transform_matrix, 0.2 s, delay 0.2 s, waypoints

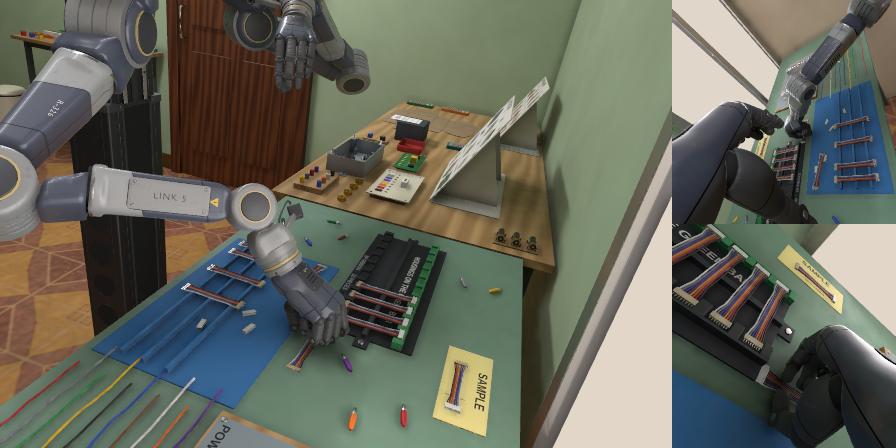R 466 -250 -3, 2 0 -100, 100 -2 2, 2, tips 17 34 107, 18 58 108, 6 44 74, -10 41 66, -21 39 60. L 249 40 319, 10 -24 -97, -37 89 -26, 96, tips 15 12 123, 21 -106 124, 4 -106 125, -13 -107 122, -28 -104 102. Base. Camera 633 -815 490, -24 87 -44, 94 33 12
right matrix: 0.018 1.000 0.022 0.466 1.000 -0.018 0.000 -0.250 0.001 0.022 -1.000 -0.003; gripper: 0.002; thumb: 0.017 0.034 0.107; index: 0.018 0.058 0.108; middle: 0.006 0.044 0.074; ring: -0.010 0.041 0.066; little: -0.021 0.039 0.060
left matrix: -0.923 -0.374 0.097 0.249 -0.386 0.891 -0.238 0.040 0.003 -0.257 -0.967 0.319; gripper: 0.096; thumb: 0.015 0.012 0.123; index: 0.021 -0.106 0.124; middle: 0.004 -0.106 0.125; ring: -0.013 -0.107 0.122; little: -0.028 -0.104 0.102
base: 0.000 0.000 0.000

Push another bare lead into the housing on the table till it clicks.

right matrix: 0.018 1.000 0.022 0.465 1.000 -0.018 0.000 -0.250 0.001 0.022 -1.000 -0.005; gripper: 0.000; thumb: 0.020 0.052 0.095; index: 0.022 0.041 0.097; middle: 0.006 0.044 0.071; ring: -0.010 0.041 0.064; little: -0.021 0.039 0.058
left matrix: -0.925 -0.367 0.096 0.249 -0.379 0.894 -0.239 0.039 0.002 -0.257 -0.966 0.319
